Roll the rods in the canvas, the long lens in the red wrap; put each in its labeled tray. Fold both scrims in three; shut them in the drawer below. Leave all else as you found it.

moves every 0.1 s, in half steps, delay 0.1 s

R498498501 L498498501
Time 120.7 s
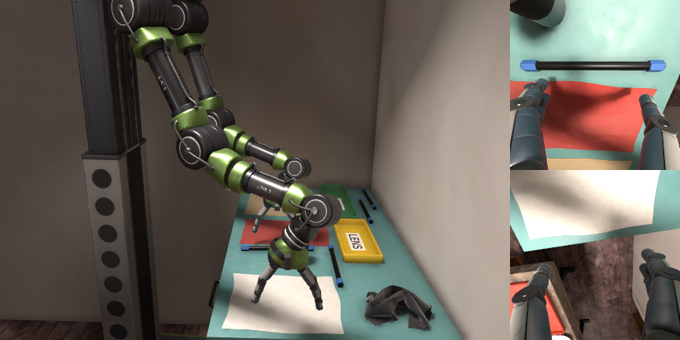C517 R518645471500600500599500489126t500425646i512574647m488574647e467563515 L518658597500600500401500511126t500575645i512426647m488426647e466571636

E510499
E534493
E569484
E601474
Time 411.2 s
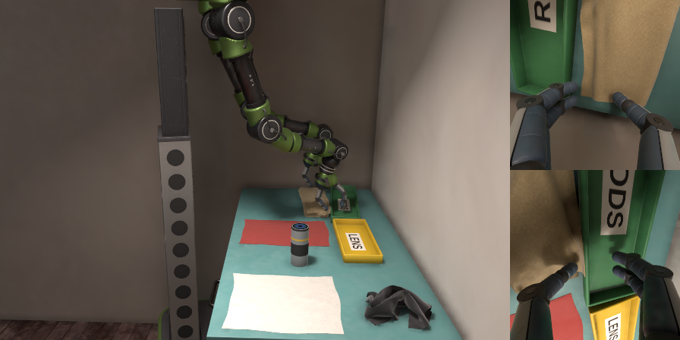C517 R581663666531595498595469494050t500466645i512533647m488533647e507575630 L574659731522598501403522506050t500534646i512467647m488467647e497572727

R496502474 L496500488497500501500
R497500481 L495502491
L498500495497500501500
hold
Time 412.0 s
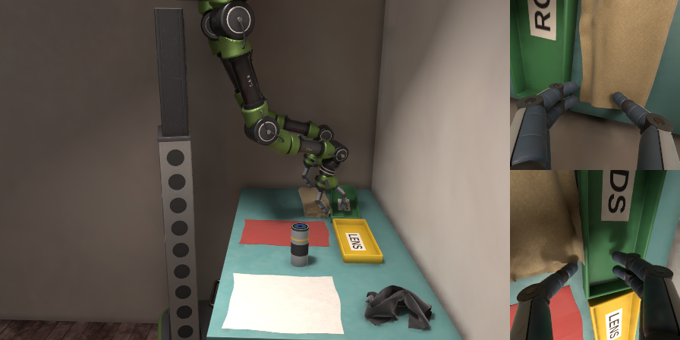C517 R581663662531595498595469494050t500466645i512533647m488533647e506575628 L573660729520598499402520506050t500534646i512467647m488467647e498571727

R491476505 L507496503
R490472513501500503500 L509494504
R488478523500500504500 L513496505499500497500
R491484533501500507500 L514496504
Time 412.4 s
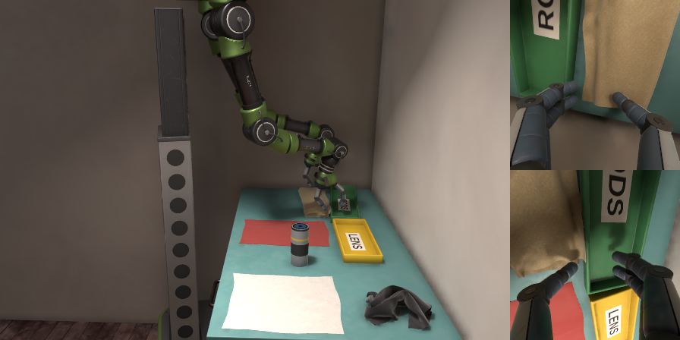C517 R579659663529596498595471494050t500466645i512533647m488533647e504576628 L575659730521598499402521506050t500534646i512467647m488467647e499571727

R492492540501500509500 L514498504
R490496544501500509500 L512500503501500498500
R490502544501500507500 L512504503
R494508541500500504500 L510506502
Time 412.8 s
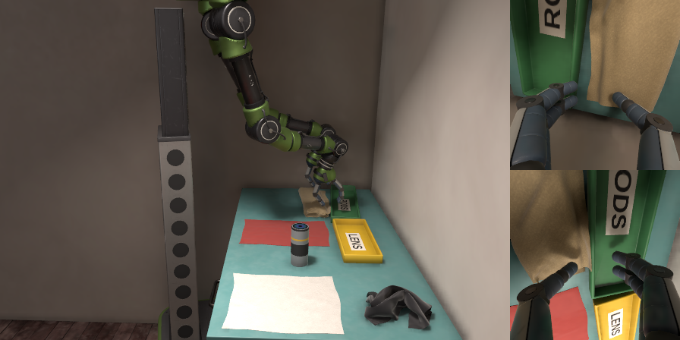C517 R578659670525597499597475494050t500466645i512533647m488533647e508574631 L578659730522597499403522506050t500534646i512467647m488467647e502570727

R496510531500500504500 L508506501
R497510523 L506504500
hold
hold
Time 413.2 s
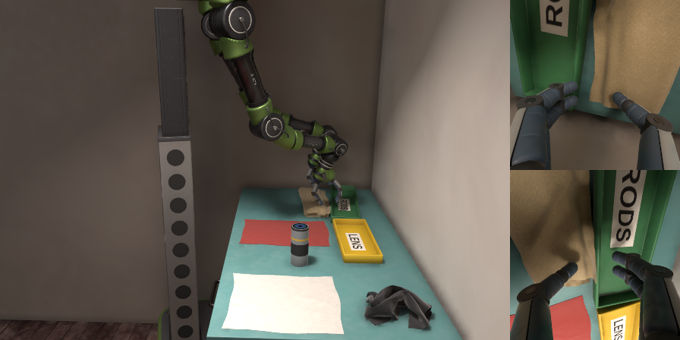C517 R578661675523597499597477494050t500466645i512533647m488533647e511573634 L579660730523597499403523506050t500534646i512467647m488467647e504568727

R497498501
hold
hold
hold
R500500500 L498502499
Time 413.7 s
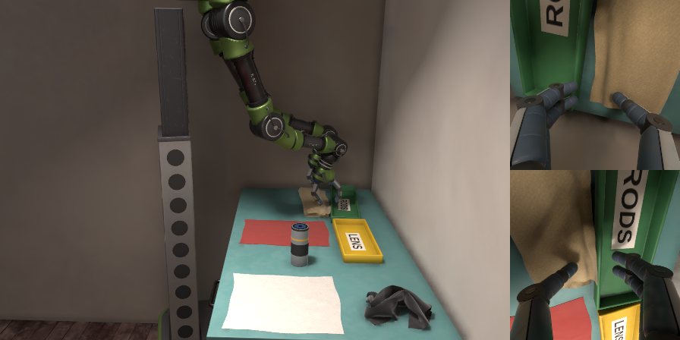C517 R577660675523597499597477494050t500466645i512533647m488533647e511573634 L579660730523597499403523506050t500534646i512467647m488467647e504568727

R500504500 L498504499
R500506500 L498506499
R498506499 L498506499
R496506498
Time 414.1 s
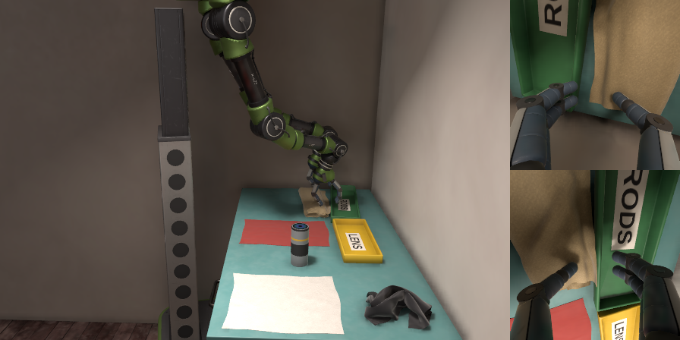C517 R578661675523597499597477494050t500466645i512533647m488533647e511573634 L579662730522597499403522506050t500534646i512467647m488467647e505568727

L498502499
R498502499
L498500499
R501502498 L500500500
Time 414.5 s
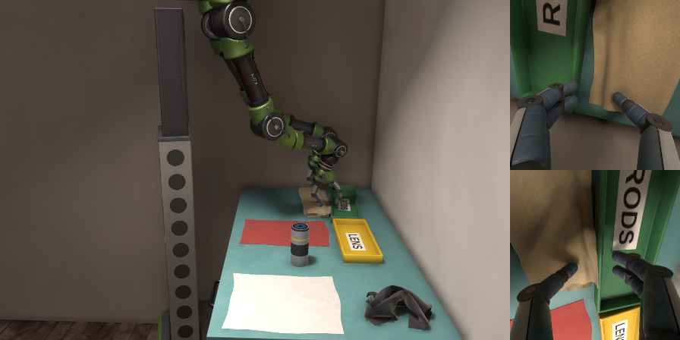C517 R578662675523597499597477494050t500466645i512533647m488533647e512573635 L579662730522597499403523506050t500534646i512467647m488467647e505568727

hold
L500500500
L498500499
hold
hold
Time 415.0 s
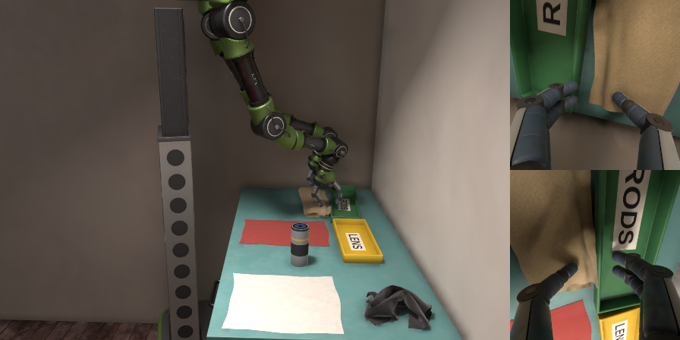C517 R578662675523597499597477494050t500466645i512533647m488533647e512572635 L579662730522597499403522506050t500534646i512467647m488467647e505568727

R496500500 L496500498
R491500501 L492500499
R487502499 L487500499
R485502500t500499500 L485500500
R485502500 L485502500
R485500500 L485502500
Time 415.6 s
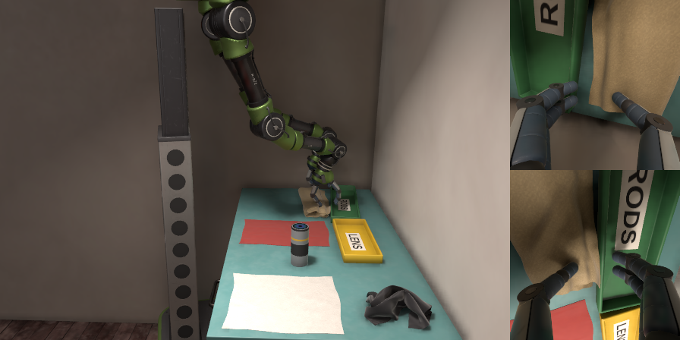C517 R576663675523597499597477494049t500467645i512533647m488533647e510573634 L578662730522597499403522506049t500534645i512467647m488467647e503569727

R487502501 L487502501t500501500
R487500501t500498501 L487502501
R487502501 L487502501
R485502500 L485502500
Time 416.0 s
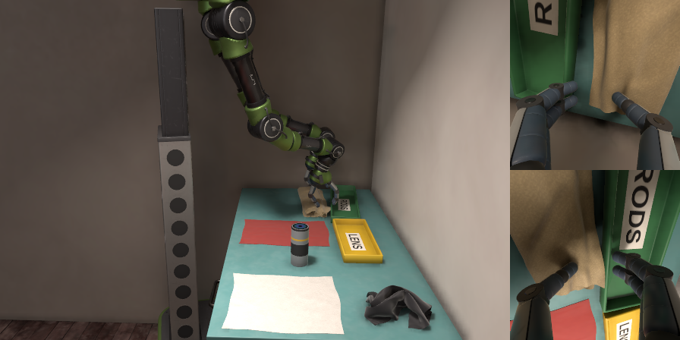C517 R574663675523597499597477494050t500466646i512533647m488533647e509574633 L576663731522597499403522506049t500534645i512467647m488467647e501570727

R485502500t500499500 L485502500
R485502500 L485500500
R485502500t500498500 L487500501t500501500
R485502500 L485502500
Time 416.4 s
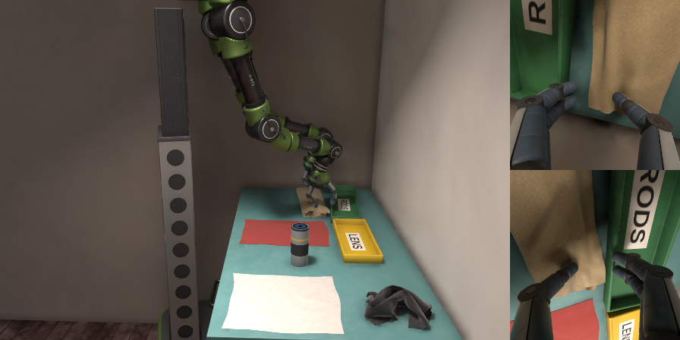C517 R572663676523597499597477494049t500467646i512533647m488533647e507574633 L574663731523597499403523506050t500534645i512467647m488467647e498571727

R485502500 L485502500
R485502500t500497500 L485502500
R485504500 L487502501
R485504500t500496500 L485502500
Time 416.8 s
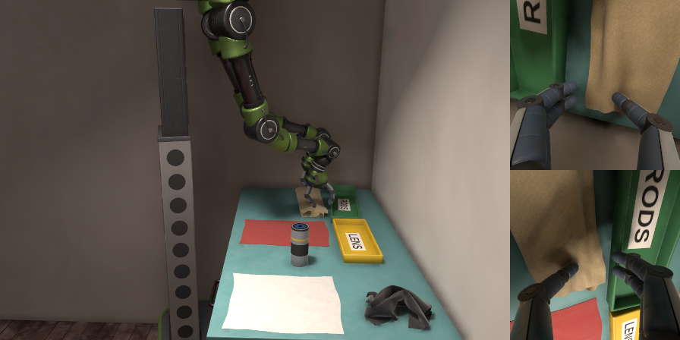C517 R570663676523597499597477494049t500467645i512533647m488533647e505575632 L572664731522597499403523506049t500533645i512467647m488467647e496572727

R485502500 L485502500
R485502500t500495501 L485502500t500503501
R483502499 L485502500
R483504499 L485502500
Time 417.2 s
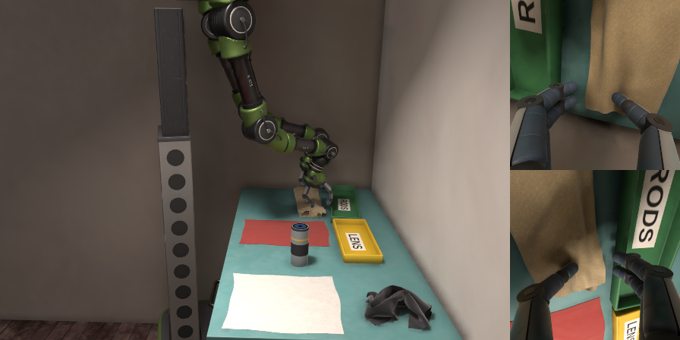C517 R568663676523597499597477494049t500467645i512533647m488533647e504576631 L570664731522597499403522506049t500533645i512467647m488467647e494573727

R486504498t500496501 L487502501
hold
Rt500495501
hold
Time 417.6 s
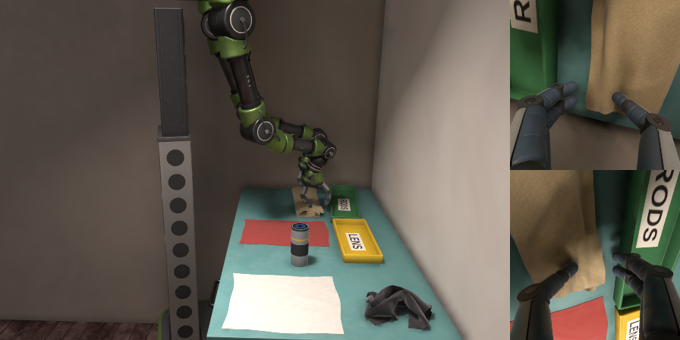C517 R566663676523597499597477494049t500467645i512533647m488533647e503576631 L568664731522597499403522506049t500534646i512467647m488467647e492574727

Lt500503500
hold
Rt500502501i500496500m500495500 Lt500497500i500504500m500504500
R494500498499500502500t500511500i500488500m500488500 L494498500499500502500t500489500i500512500m500512500
R492496499500500504500t500512500i500488500m500487500 L492494499500500504500t500488500i500512500m500512500
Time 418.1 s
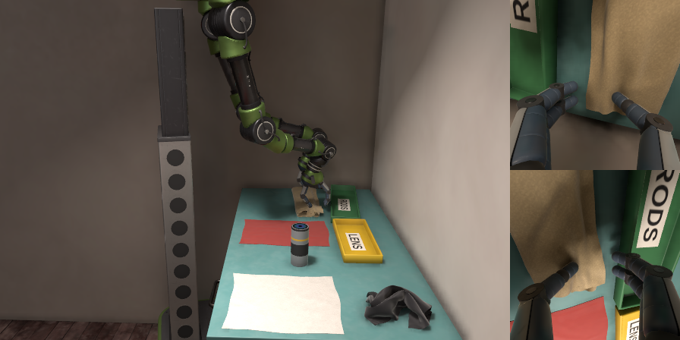C517 R566664676522598499597478494042t500470646i512529647m488529647e502576631 L568664731522598499403522506042t500530645i512471647m488471647e492574727

R489488500501498509500t500512500i500488500m500488500 L489488500501500509500t500488500i500512500m500512500
R487484501501498513500t500507498i500495498m500495498 L487484499501500513500t500494499i500505499m500505499
R482488501502500516500t500503500i500497500m500497500 L483486499502500516500t500498500i500503500m500503500
R478494502501500518500t500506498i500495499m500495499 L478492500501500518500t500495499i500505499m500505499
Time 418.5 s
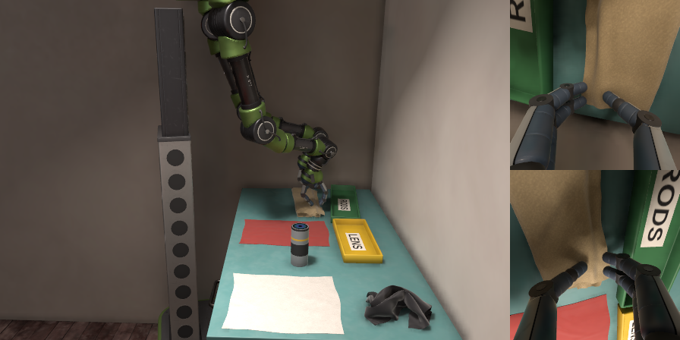C517 R564662676516599499599484494020t500481645i512518646m488518646e503576631 L566662731516599499401516506021t500519645i512481646m488481646e494573727

R473500502500500520500t500513495i500490497m500489497 L474500500501500518500t500487496i500510497m500510497
R473504502500500520500t500502500i500499500m500498500 L473504502501500518500t500497499i500503499m500502499
R476506501500500515500t500496502m500503501 L476506501502500516500t500503501i500498501m500498501
R482506501500500511500 L480504500501500513500
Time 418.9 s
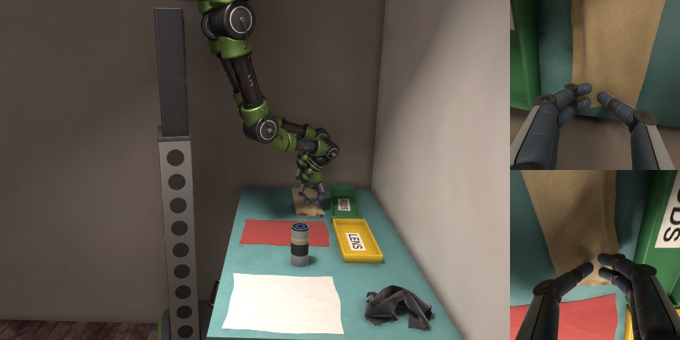C517 R560663676505600500600495494011t500486644i512515646m488514646e506575632 L561663732505600500400505506011t500514644i512486645m488486645e496572727

Lt500504502
hold
hold
Rt500499500
R498500499
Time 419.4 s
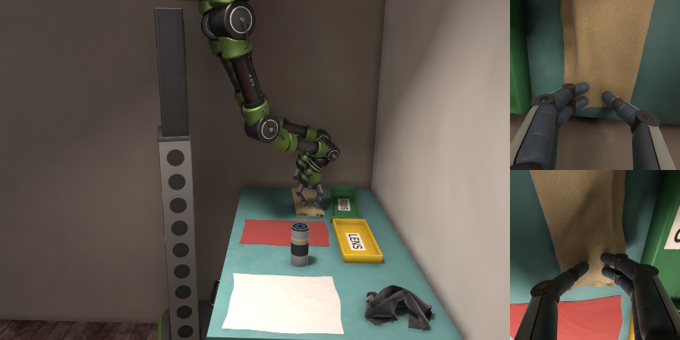C517 R558663677502600500600498494018t500482645i512516646m488517646e506574633 L560663732502600500400502506018t500518646i512483647m488484647e497572727

hold
R498502499 L498500499
R498504499 L498504499
R498506499 L498506499
R498506499 L498506499
R498504499 L498504499
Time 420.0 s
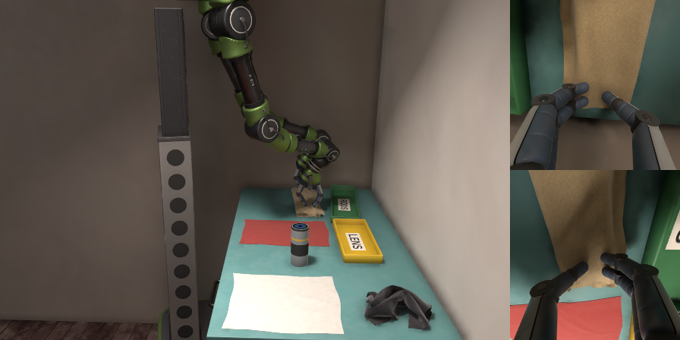C517 R558664677502600500600498494018t500482645i512516646m488517646e507574633 L560664732502600500400502506018t500518646i512483647m488484647e498571727

R498504499
L498502499
hold
R496500498 L496500500
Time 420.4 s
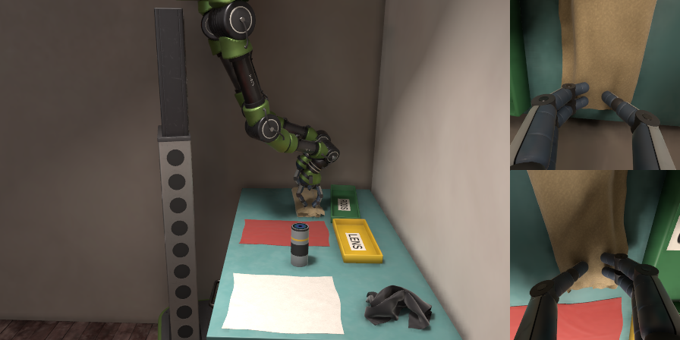C517 R558664677502600500600498494018t500482645i512516646m488517646e507574633 L560664732502600500400502506018t500518646i512483647m488484647e498571727

R492500499 L494498500
R489500500 L489500500
R487500501 L487500499
R487500501m500501501 L487500501
